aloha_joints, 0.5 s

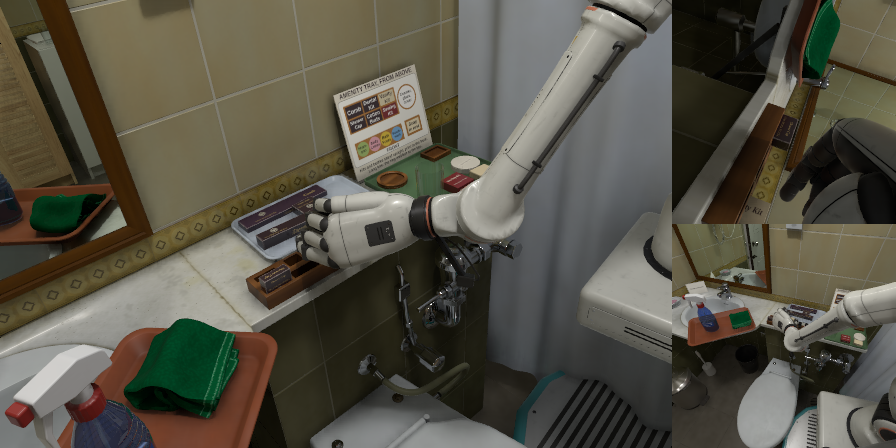R joints -56 15 131 -152 57 65, 541 398 70, 92 -23 -33, 26 97 4, 37, tips 21 26 177, 21 107 178, 9 62 105, -14 57 93, -30 55 84. Torso joints 390. Base. Camera -34 878 577, 63 -55 -55, -71 -69 -12
[-0.980, 0.259, 2.288, -2.656, 0.996, 1.142, 0.27, 0.021, 0.026, 0.177, 0.021, 0.107, 0.178, 0.009, 0.062, 0.105, -0.014, 0.057, 0.093, -0.030, 0.055, 0.084, 0.390, 0.000, 0.000, 0.000]

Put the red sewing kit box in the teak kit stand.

[-0.989, 0.205, 2.297, -2.595, 0.984, 1.124, 0.22, 0.021, 0.032, 0.177, 0.021, 0.101, 0.178, 0.009, 0.062, 0.105, -0.014, 0.057, 0.093, -0.030, 0.055, 0.084, 0.390, 0.000, 0.000, 0.000]
